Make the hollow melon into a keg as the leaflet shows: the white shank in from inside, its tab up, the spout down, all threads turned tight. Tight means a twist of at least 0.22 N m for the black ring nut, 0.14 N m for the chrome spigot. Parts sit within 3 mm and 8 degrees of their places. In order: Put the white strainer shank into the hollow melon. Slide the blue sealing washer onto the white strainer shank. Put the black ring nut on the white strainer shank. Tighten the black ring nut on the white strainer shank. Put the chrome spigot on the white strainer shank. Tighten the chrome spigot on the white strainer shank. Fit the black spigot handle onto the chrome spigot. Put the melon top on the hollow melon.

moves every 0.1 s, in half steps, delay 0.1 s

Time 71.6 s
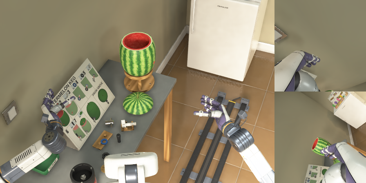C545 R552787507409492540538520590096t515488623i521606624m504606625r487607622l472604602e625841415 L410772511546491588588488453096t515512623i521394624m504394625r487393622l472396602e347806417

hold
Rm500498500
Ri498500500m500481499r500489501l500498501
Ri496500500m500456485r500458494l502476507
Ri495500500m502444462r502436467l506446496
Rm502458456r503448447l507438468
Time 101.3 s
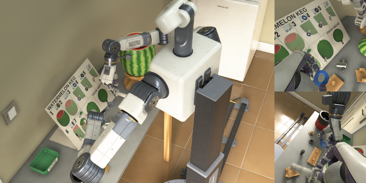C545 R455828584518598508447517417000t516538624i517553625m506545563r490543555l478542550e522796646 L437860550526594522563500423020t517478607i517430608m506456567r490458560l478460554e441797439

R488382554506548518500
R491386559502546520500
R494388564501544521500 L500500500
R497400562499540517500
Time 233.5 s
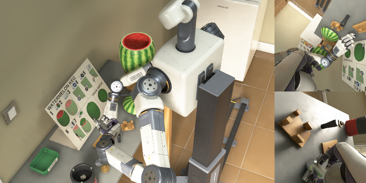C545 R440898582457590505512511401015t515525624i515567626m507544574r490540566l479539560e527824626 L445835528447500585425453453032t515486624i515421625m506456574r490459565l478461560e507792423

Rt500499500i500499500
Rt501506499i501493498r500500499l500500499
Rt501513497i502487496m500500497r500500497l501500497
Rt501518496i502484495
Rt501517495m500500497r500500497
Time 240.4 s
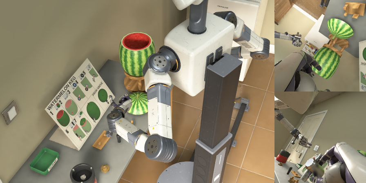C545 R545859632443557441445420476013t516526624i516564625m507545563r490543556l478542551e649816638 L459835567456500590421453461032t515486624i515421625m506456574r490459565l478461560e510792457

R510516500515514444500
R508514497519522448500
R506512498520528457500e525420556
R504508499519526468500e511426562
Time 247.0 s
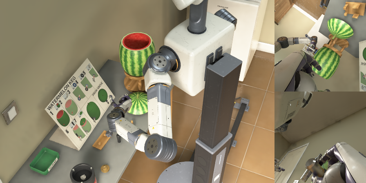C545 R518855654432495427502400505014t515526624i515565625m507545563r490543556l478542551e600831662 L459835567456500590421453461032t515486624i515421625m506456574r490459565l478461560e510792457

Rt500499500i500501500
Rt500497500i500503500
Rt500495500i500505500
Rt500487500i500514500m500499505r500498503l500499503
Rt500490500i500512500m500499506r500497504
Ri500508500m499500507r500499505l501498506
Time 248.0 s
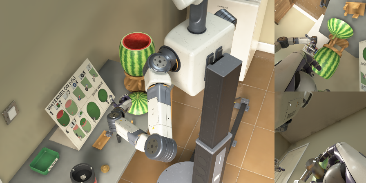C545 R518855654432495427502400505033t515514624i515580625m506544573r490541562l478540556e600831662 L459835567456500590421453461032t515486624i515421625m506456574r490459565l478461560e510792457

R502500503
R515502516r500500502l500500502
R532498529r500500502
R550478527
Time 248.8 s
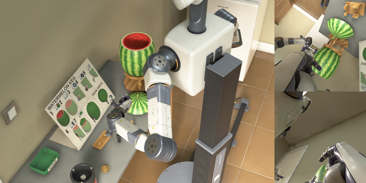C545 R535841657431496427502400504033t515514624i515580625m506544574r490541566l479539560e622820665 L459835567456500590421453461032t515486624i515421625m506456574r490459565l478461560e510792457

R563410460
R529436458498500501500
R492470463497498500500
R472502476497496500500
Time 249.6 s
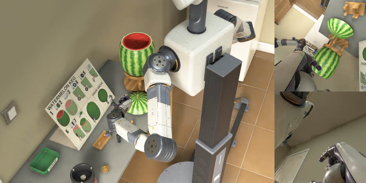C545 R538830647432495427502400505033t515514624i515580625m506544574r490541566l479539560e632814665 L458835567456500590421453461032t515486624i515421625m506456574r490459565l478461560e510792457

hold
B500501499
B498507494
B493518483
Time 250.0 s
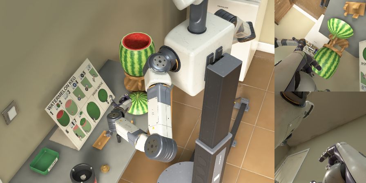C545 R538830647432495427502400505033t515514624i515580625m506544574r490541566l479539560e632813664 L458835568456500590421453461032t515486624i515421625m506456574r490459565l478461560e508792456

B487531471
B483542461
B478550454
B474554449
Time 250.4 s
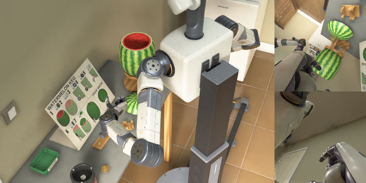C545 R540830632424495435502400505033t515514624i515580625m506544574r490541566l479539560e635813640 L452835562466500594417453470032t515486624i515421625m506456574r490459565l478461560e490792446

B472556446
B471552448
B471545454
B475537462
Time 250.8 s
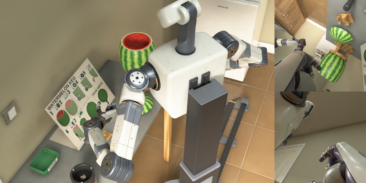C545 R542830607414496448503400504033t515514624i515580625m506544574r490541566l479539560e637813603 L444835552482500598413453484032t515486624i515421625m506456574r490459565l478461560e465792434

B480527471
B487516481
hold
hold
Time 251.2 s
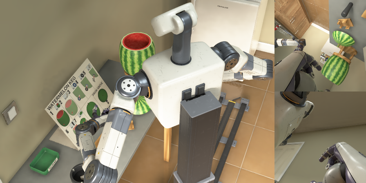C545 R543830599412496453503400504033t515514624i515580625m506544574r490541566l479539560e638813587 L442835549487500599412453488032t515486624i515421625m506456574r490459565l478461560e455792429

hold
hold
hold
hold
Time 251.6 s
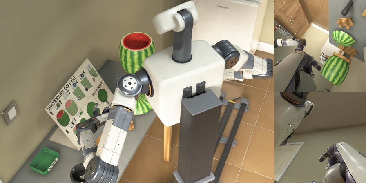C545 R544830601412495452503400504033t515514624i515580625m506544574r490541566l479539560e638813588 L443835551487500599412453488032t515486624i515421625m506456574r490459565l478461560e455792430

hold
hold
hold
hold
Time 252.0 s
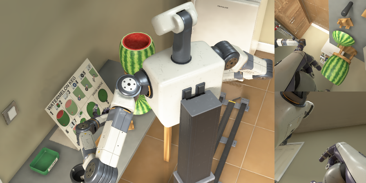C545 R543830601412495452503400504033t515514624i515580625m506544574r490541566l479539560e638813588 L443835551487500599412453488032t515486624i515421625m506456574r490459565l478461560e455792430

R497508515507508500500t500492500i500508500
R493518534514518500500t500488500i500512500
R488530557524530500500t500489500
R485540575532538500500
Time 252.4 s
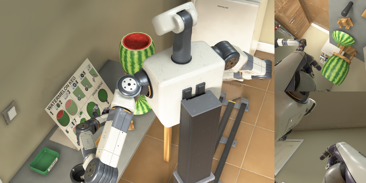C545 R541835610406501467503401490049t515503624i515591626m506544574r490541566l479539560e636815588 L442835550487500599412453488032t515486624i515421625m506456574r490459565l478461560e455792429

R483546585536542500500
R482548587537544499500
R482550587537546499500
R481550589539546500500
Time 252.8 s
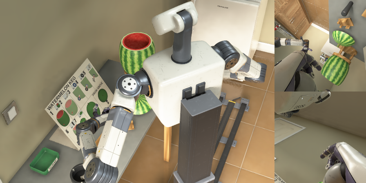C545 R538844628400505496497406466051t515502624i515591625m506544574r490541566l479539560e629821589 L443835551487500599412453488032t515486624i515421625m506456574r490459565l478461560e455792430

R480550586539546500500
R477548586537546499500
R475542575530540499500
R474534560524530500500
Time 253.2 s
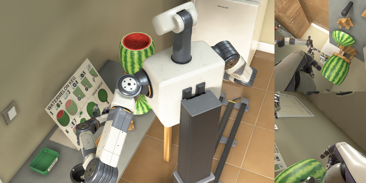C545 R532855648405501531481419445051t515502624i515591625m506544574r490541566l479539560e617828592 L443835551487500599412453488032t515486624i515421625m506456574r490459565l478461560e455792429

R470520540514518500500
R467506523
R479500510
hold
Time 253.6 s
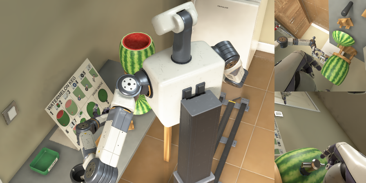C545 R527857653407499535479421442051t515502624i515591625m506544574r490541566l479539560e609830594 L442835551487500599412453488032t515486624i515421625m506456574r490459565l478461560e455792429

hold
hold
R488500504501500498500
R479500510
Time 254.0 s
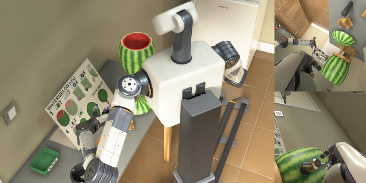C545 R526857653407500535478421442051t515502624i515591625m506544574r490541566l479539560e609830595 L443835551487500599412453488032t515486624i515421625m506456574r490459565l478461560e455792430

R484498516504500498500
R498494521508500496500
R510494528513500495500
R515498535516500494500
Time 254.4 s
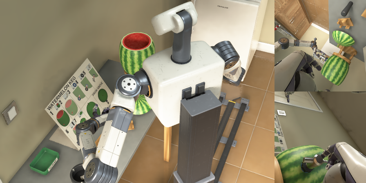C545 R526856658406500535476426437051t515502624i515592625m506544574r490541566l479539560e606829598 L442835551487500599412453488032t515486624i515421625m506456574r490459565l478461560e455792430

R514508536517500492500
R512516535520500492500
R510522528520500492500
R506528519520500492500
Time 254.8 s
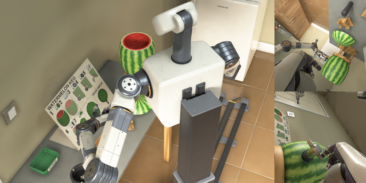C545 R528859664406500535473436428052t515502624i515593625m506544574r490541566l479539560e599825606 L442835551487500599412453488032t515486624i515421625m506456574r490459565l478461560e455792429

R502530508520500492500i500497500
R497530498518500491500
R493528488518500491500
R492522480520500492500
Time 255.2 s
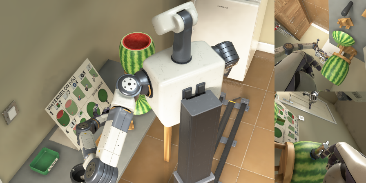C545 R528865664407501536469449420050t515502624i515591625m506544574r490541566l479539560e594824609 L443835551487500599412453488032t515486624i515421625m506456574r490459565l478461560e455792430

R489512473520500492500
R489502470520500492500i501501500
R490490469520500492500
R490480469520500492500i501503500
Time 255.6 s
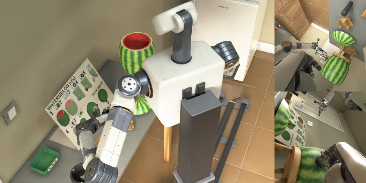C545 R525866659407501536466463413050t515502624i515589625m506544574r490541566l479539560e604826604 L443835551487500599412453488032t515486624i515421625m506456574r490459565l478461560e455792430

R489470473519498494500
R492460480519498494500i500504500
R495454489519500494500
R501454498519500494500i499503500
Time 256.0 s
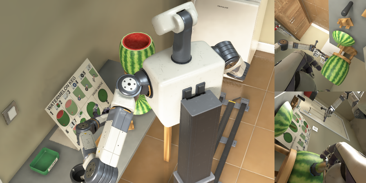C545 R524858654407501536465478409051t515502624i516592626m506544574r490541566l479539560e615823600 L442835551487500599412453488032t515486624i515421625m506456574r490459565l478461560e455792430

R503454509520500492500
R508460517520500492500
R509466526519498494500i499500500
R510474531519498494500
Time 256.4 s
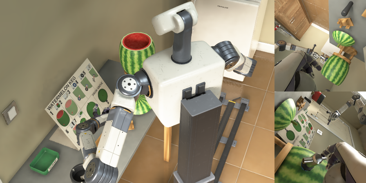C545 R525850658407501536464494407052t515502624i516594626m506544574r490541566l479539560e620818602 L442835551487500599412453488032t515486624i515421625m506456574r490459565l478461560e455792430

R512484535519500494500i499498500
R514494536519500494500i499498500
R512506532519500494500i499497500
R510516528520500492500i499496500
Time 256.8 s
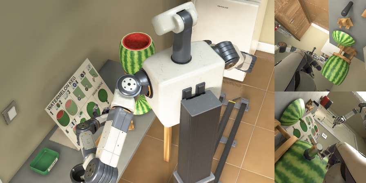C545 R527848665406500535465510407052t515502624i514594625m506544574r490541566l479539560e620815606 L442835551487500599412453488032t515486624i515421625m506456574r490459565l478461560e455792430

R506524519520500492500
R502528511520500492500i501497500
R500530500520500492500
R497530491520500492500
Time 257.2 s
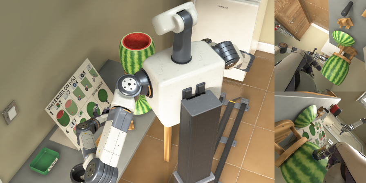C545 R528853667406500535466525409050t515502624i514590625m506544574r490541566l479539560e618815607 L442835551487500599412453488032t515486624i515421625m506456574r490459565l478461560e455792430

R492524480518502491500i502501500
R489518470518502491500
R488508465519500494500i501503500
R486498461519498494500
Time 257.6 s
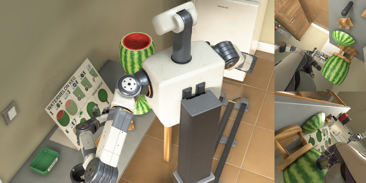C545 R526857662407500536467540414049t515502624i515589625m506544574r490541566l479539560e622816603 L443835551487500599412453488032t515486624i515421625m506456574r490459565l478461560e455792430

R484488463520500492500i500504500
R486478464520500492500
R488468468520500492500i500503500
R491462474519498494500i499502500
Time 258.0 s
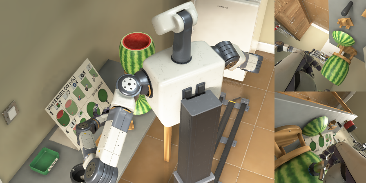C545 R523853654407501536470554422051t515502624i516592626m506544574r490541566l479539560e629812601 L442835551487500599412453488032t515486624i515421625m506456574r490459565l478461560e455792430

R495458487515498496500i499502500
R497458498511500495500
R502462508i499500500
R506468519i499499500
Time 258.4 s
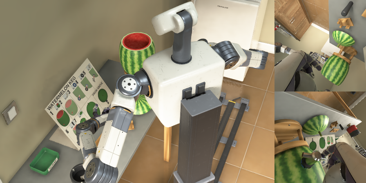C545 R522845653407501536472562426052t515502624i516595625m506544574r490541566l479539560e633807602 L442835551487500599412453488032t515486624i515421625m506456574r490459565l478461560e455792430

R510474528i499498500
R512484532i499497500
R512496535i499496500
R512506535i500496500
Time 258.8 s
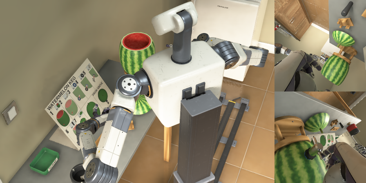C545 R525841660407501536472561426052t515502624i514594625m506544574r490541566l479539560e632806604 L442835551487500599412453488032t515486624i515421625m506456574r490459565l478461560e455792430

R512516532i501496500
R510526528
R506532519
R503536509
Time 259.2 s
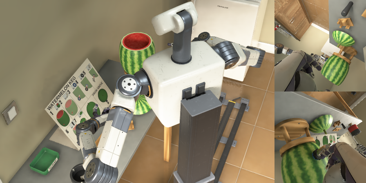C545 R527846665407500536472561426050t515502624i514590625m506544574r490541566l479539560e629808605 L442835551487500599412453488032t515486624i515421625m506456574r490459565l478461560e455792430

R500538500i501501501
R495536489
R492532480
R489524473i501503500
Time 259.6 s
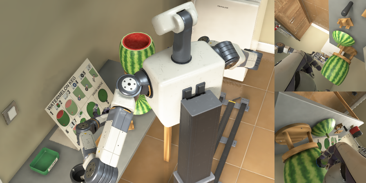C545 R526853664407501536472561426050t515502624i515589626m506544574r490541566l479539560e627812604 L442835551487500599412453488032t515486624i515421625m506456574r490459565l478461560e455792430

R487514467
R486504464i500504499
R488494465i500504499
R488482468
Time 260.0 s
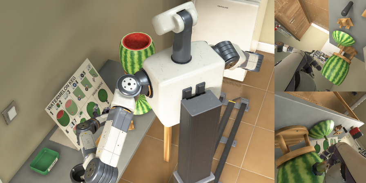C545 R523854656407501536472561426051t515502624i516592626m506544574r490541566l479539560e629812601 L442835551487500599412453488032t515486624i515421625m506456574r490459565l478461560e455792430

R489474473i499503499
R492468483
R496464492
R499462502
